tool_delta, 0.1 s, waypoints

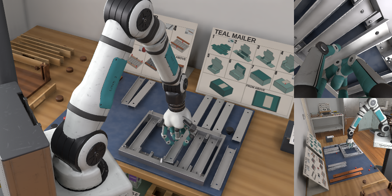R 159 978 1067, 14 99 -7, -89 16 43, 35, tips 0 -22 148, -20 7 92, 15 23 148, -15 23 148, 14 4 120. Base. Camera 1833, 2 59 81, 100 -4 0

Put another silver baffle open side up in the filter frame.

R501502516500500500486t500517492i500500501m496488495r504487495l502501497 B500500500
